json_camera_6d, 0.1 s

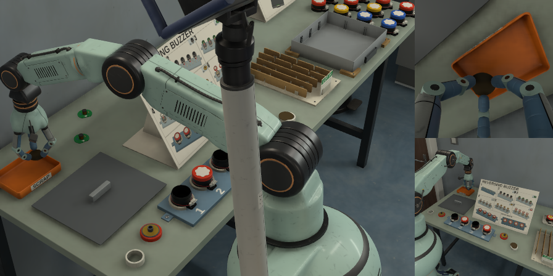R -456 35 1765, -2 77 64, -98 -13 12, 29, tips 0 -23 146, 19 11 146, -20 11 146. Base. Camera 1996, 1 -78 -62
{"arm": {"position": [-0.456, 0.035, 1.765], "rotation": [-0.178, 0.623, -0.762, -0.984, -0.128, 0.125], "gripper": 0.029, "thumb": [0.000, -0.023, 0.146], "index": [0.019, 0.011, 0.146], "middle": [-0.020, 0.011, 0.146]}, "base": [0.000, 0.000, 0.000]}

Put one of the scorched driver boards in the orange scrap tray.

{"arm": {"position": [-0.455, 0.054, 1.773], "rotation": [-0.178, 0.624, -0.761, -0.984, -0.123, 0.130], "gripper": 0.014, "thumb": [0.000, -0.018, 0.144], "index": [0.012, 0.007, 0.143], "middle": [-0.012, 0.007, 0.143]}, "base": [0.000, 0.000, 0.000]}
